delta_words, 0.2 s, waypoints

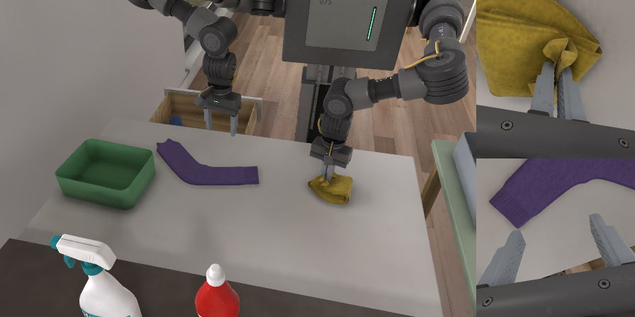R -48 695 955, 0 100 0, -91 0 42, 71. L 273 823 883, 1 100 0, -85 1 53, 6. Base. Camera 1663, 0 65 76, 100 0 0

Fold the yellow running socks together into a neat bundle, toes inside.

R right 44 down 14 away 8 cw 3 close 3 L left 8 down 4 away 5 cw 1 tipleft 1 open 15 B500500500
